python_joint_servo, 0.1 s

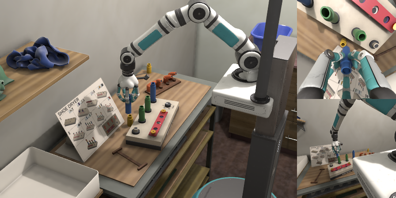R joints -27 41 90 0 49 -50, 592 271 188, 1 0 -100, 22 97 0, 26, tips 0 -20 146, 18 -6 146, 12 17 147, -14 18 146, -21 -6 146. Torso joints 788. Base. Camera -364 1903 1370, 39 -75 -53, -89 -46 0
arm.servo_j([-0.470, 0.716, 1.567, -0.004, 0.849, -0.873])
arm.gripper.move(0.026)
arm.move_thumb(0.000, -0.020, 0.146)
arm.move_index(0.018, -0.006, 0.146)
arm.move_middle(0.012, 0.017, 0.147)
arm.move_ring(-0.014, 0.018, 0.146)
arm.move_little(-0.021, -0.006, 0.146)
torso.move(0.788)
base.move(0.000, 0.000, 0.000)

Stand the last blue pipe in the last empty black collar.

arm.servo_j([-0.547, 0.663, 1.621, 0.001, 0.851, -0.801])
arm.gripper.move(0.011)
arm.move_thumb(0.000, -0.007, 0.140)
arm.move_index(0.003, -0.001, 0.138)
arm.move_middle(0.000, 0.001, 0.137)
arm.move_ring(-0.003, 0.005, 0.138)
arm.move_little(-0.005, -0.002, 0.138)
